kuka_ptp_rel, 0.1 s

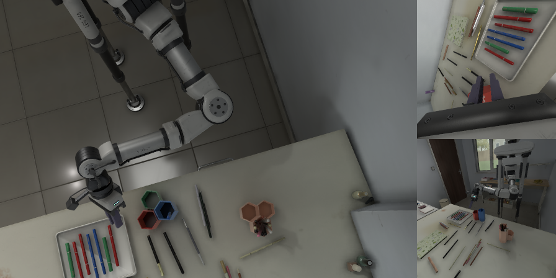R joints -17 71 87 115 150 92 -26, 722 -327 107, 67 -17 -72, -70 -48 -53, 16. Torso joints 599. Camera 832 -70 1258, -17 8 -98, 45 89 -1

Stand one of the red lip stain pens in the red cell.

PTP_REL {A1 1.91, A2 0.95, A3 1.99, A4 -1.51, A5 0.53, A6 -0.61, A7 -13.29}
